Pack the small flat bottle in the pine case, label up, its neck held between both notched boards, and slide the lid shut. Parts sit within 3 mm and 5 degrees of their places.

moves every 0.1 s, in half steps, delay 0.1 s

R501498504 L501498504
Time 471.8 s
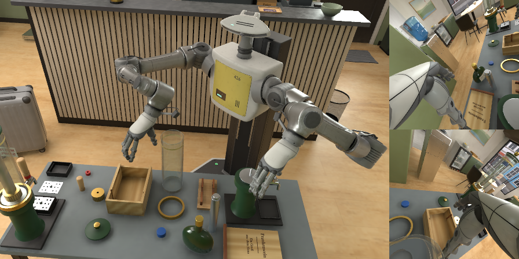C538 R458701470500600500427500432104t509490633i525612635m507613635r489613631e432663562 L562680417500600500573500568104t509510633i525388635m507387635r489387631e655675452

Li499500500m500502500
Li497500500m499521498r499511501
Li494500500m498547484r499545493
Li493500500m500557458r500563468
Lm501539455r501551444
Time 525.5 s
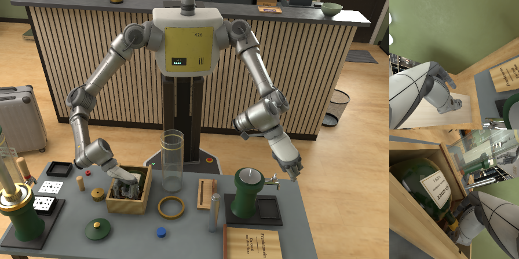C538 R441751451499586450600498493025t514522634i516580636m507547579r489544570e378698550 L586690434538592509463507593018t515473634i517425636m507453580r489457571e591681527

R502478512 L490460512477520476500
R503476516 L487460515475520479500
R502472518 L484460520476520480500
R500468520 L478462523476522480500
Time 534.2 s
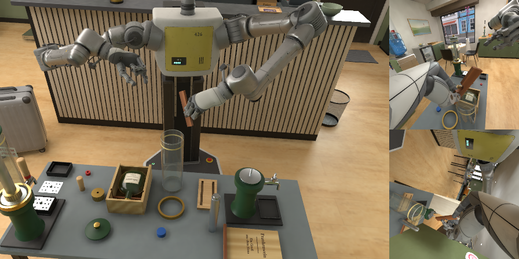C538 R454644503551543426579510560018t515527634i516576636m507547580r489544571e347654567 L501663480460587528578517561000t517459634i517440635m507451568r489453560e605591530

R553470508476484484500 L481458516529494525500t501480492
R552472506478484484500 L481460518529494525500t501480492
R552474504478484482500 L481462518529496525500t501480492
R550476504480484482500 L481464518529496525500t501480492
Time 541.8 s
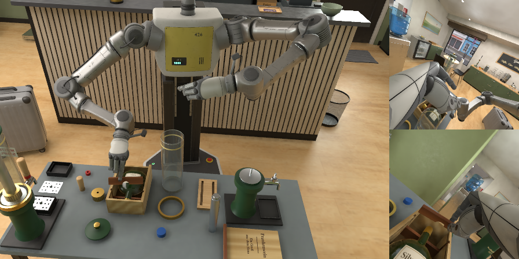C538 R436727459493588453500453412000t517539634i519557636m507548568r489546560e366687555 L497640489429542557567513574014t515471634i516428636m507453580r489457571e614602532

R502520502e510510498
R501506504500502500500e505504497
L501498504
hold
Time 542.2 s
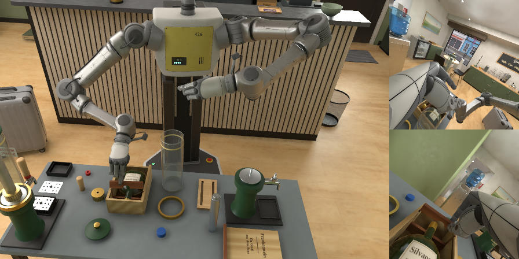C538 R436731459493589455497455411000t517539634i518557636m507548568r489546560e367689555 L497640489429542557567513574014t515471634i516428636m507453580r489457571e615602532

hold
hold
R504494501493504506500
R508492500486506511500
R506500501487506509500
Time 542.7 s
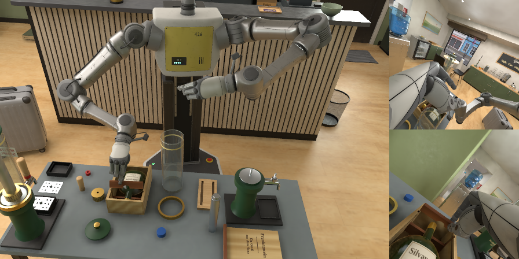C538 R436730459490587452497452412000t517539634i518557636m507548568r489546560e368690555 L496640489429543557567513574014t515471634i516428636m507453580r489457571e615602532

R502510502
R500514502
R502510502
R504504501
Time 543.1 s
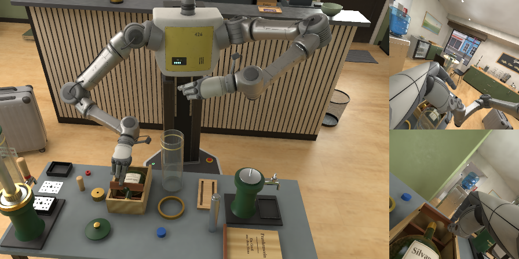C538 R436732458487585449497449414000t517539634i518557636m507548568r489546560e371694556 L497640489429542557567513574014t515471634i516428636m507453580r489457571e615602532

R506500501
R502502502501500494500
R497506505502500489500
R497504507504500491500
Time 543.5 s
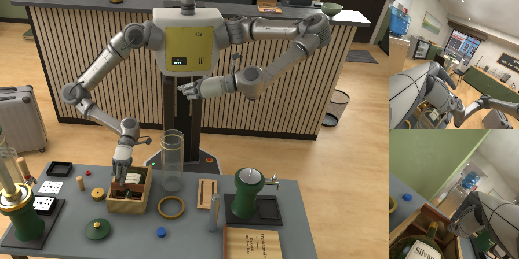C538 R437733458490586450495449414000t517539634i518557636m507548568r489546560e371694556 L497640489429542557567513574014t515471634i516428636m507453580r489457571e615602532

R499498504507500496500
R499496496520500500500
R500496490531500502500e496466452
R502498487537500501500
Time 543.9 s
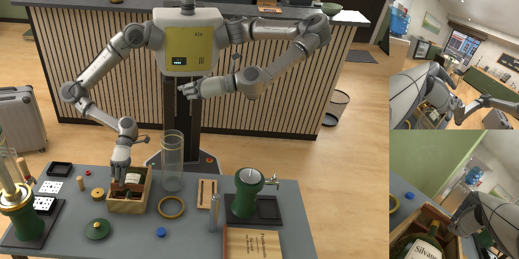C538 R436734458492591459494458409000t517539634i518557636m507548568r489546560e370693555 L497640489429542557567513574014t515471634i516428636m507453580r489457571e615602532

R500500488538500498500
R500502488538500498500
R500504490534500497500
R501502496520500498500
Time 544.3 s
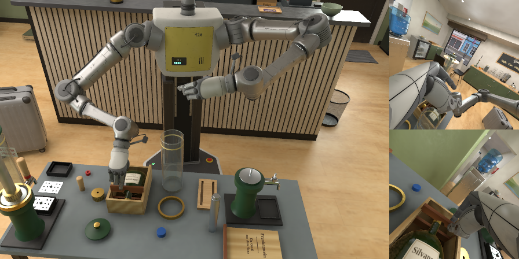C538 R436735456493598484494484401000t517539634i518557636m507548568r489546560e370685545 L497640489429542557567513574014t515471634i516428636m507453580r489457571e615602532

hold
hold
R500508500506500501500
R499522496512500500500
